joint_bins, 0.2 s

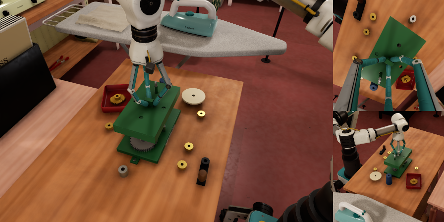R joints 114 25 -98 87 -76 89 -126, 559 -13 135, 0 0 -100, 99 12 0, 13, tips 0 -15 199, 11 6 198, -10 6 198. Torso joints 244. Camera 286 424 598, 32 -64 -70, -90 -44 -1

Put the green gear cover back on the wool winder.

126 128 127 128 127 127 129 1 128 128 128 128 128 128 128 128 128 128
